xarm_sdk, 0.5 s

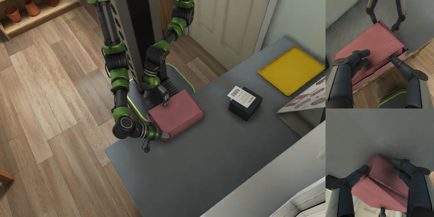R 558 -291 768, -3 39 -92, -72 -65 -26, 51, tips 0 -34 145, 12 34 147, -12 34 147. L 431 -214 821, 72 -15 -67, -52 -76 -39, 48, tips 0 34 146, 12 -29 147, -12 -32 147. Base. Camera 1023 -475 1845, -47 22 -86, 55 83 -9
right.set_servo_cartesian([558.1, -290.9, 767.6, -164.5, 17.5, -43.3])
right.set_gripper_position(342)
right.move_thumb(0.0, -33.6, 145.2)
right.move_index(11.5, 34.5, 146.5)
right.move_middle(-11.5, 34.1, 146.6)
left.set_servo_cartesian([431.1, -214.4, 821.4, -150.1, -39.0, -54.3])
left.set_gripper_position(323)
left.move_thumb(0.0, 34.2, 145.8)
left.move_index(11.5, -29.3, 146.9)
left.move_middle(-11.5, -32.3, 147.1)
base.move(0.0, 0.0, 0.0)

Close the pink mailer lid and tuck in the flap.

right.set_servo_cartesian([558.1, -290.9, 767.7, -164.5, 17.5, -43.3])
right.set_gripper_position(351)
right.move_thumb(0.0, -34.6, 145.2)
right.move_index(11.5, 34.9, 146.7)
right.move_middle(-11.5, 34.4, 146.7)
left.set_servo_cartesian([427.8, -201.1, 802.0, -174.3, -44.8, -30.9])
left.set_gripper_position(461)
left.move_thumb(0.0, 42.2, 145.8)
left.move_index(11.5, -41.3, 146.9)
left.move_middle(-11.5, -45.8, 146.1)
base.move(0.0, -0.2, 0.0)
